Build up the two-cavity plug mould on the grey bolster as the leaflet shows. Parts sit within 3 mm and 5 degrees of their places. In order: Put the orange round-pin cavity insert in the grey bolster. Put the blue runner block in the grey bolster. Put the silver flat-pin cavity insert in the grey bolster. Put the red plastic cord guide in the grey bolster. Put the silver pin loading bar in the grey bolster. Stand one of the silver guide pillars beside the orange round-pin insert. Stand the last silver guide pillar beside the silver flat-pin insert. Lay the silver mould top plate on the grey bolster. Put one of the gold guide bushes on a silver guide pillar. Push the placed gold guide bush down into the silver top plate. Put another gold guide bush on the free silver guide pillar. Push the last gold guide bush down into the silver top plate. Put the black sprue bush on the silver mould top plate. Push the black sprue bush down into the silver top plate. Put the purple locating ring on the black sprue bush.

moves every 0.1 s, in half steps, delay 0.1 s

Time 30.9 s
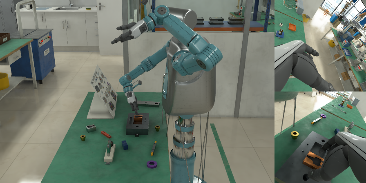C522 R497720718534594499494501400034t515513624i515580626m506543572e519667799 L476570592407528525515467593072t515512623i516394624m506456574e574591574

R492482592
R494510575m500500501
R497520548
R500514521
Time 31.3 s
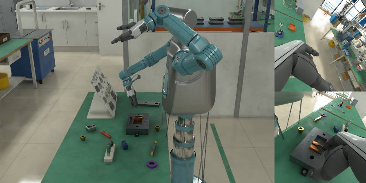C522 R495719735534594499494501400034t515513624i515580626m506543574e525662811 L476570592407528525515467593072t515512623i516394624m506456574e574592574

hold
hold
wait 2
L499502503502502499500
L495508507503504498500
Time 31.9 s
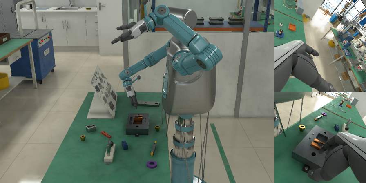C522 R495720736534594499494501400034t515513624i515580626m506543574e526662811 L476570592407528525515467593072t515512623i516394624m506456574e574591574

L488518516507508496500
L483526526512514493500e492502498
L480534534517520490500e492504498
L478542542522522490500e488506495
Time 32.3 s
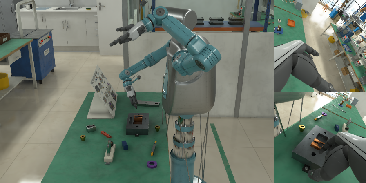C522 R495720736534594499494501400034t515513624i515580626m506543574e526662811 L474573595410530532520462590072t515512623i516394624m506456574e573592573

L475548553528526489500e482510492
R498500501 L476550562533530486500e479512491
L481550571538532485500e476516491
L485550578544534484500e476518491
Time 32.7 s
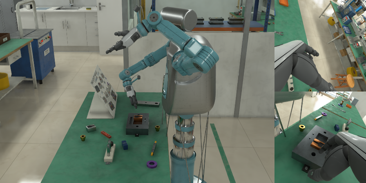C522 R495720736534594499494501400034t515513624i515580626m506543574e526662811 L470583607420529553531443576072t515512623i516394624m506456574e570594572

L488546583552534482500e473520490
L490538584558534481500e469522490
L492528583564530479500e469524490
L492518578570526478500e469528490
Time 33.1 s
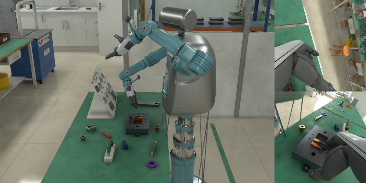C522 R495719736534594499494501400034t515513624i515580626m506543574e526662811 L468592625439513578537417543072t515512623i516394624m506456574e564598570

L492510571577522477500e467532491
L487500558582518474500e466534492
L479494544584510470500e468536493
L466496526586502465500e465540495
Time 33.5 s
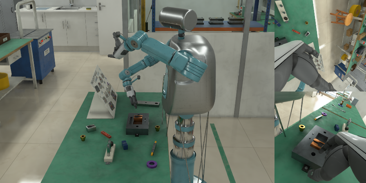C522 R495719736534594499494501400034t515513624i515580626m506543574e526661811 L466593640452477585524404487072t515512623i516394624m506456574e558604568

L457502509587496459500e469544495
L444514491588488452500e470546496
L433534476584482445500e474546499
L426560466580476438500
